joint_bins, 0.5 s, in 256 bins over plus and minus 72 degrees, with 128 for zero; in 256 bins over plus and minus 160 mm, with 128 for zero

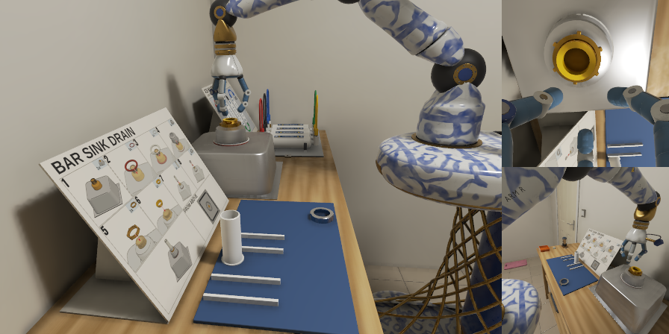R joints 6 44 4 62 -2 74 -148, 643 -39 1036, 1 1 -100, -82 57 0, 52, tips 0 -34 146, 30 17 146, -29 17 147. Torso joints 566. Base. Camera 433 873 1202, 15 -92 -35, -99 -15 -4

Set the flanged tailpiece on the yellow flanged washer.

104 123 127 145 128 116 152 93 128 128 128 128 129 128 127 128 128 128 128 128 128
